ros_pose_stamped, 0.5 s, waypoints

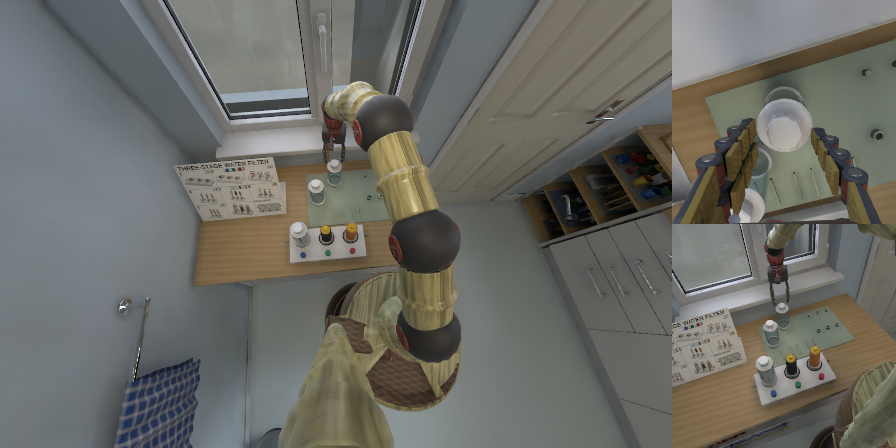R 674 344 211, 0 0 -100, 6 -100 0, 56. Camera 36 208 1065, 35 7 -93, 20 -98 0
pose: {position: {x: 0.6740, y: 0.3438, z: 0.2112}, orientation: {x: 1.000, y: 0.031, z: 0.001, w: 0.002}}
gripper: {position: 0.0563}

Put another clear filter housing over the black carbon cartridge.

pose: {position: {x: 0.6721, y: 0.3431, z: 0.1796}, orientation: {x: 0.991, y: 0.137, z: -0.001, w: 0.003}}
gripper: {position: 0.0163}
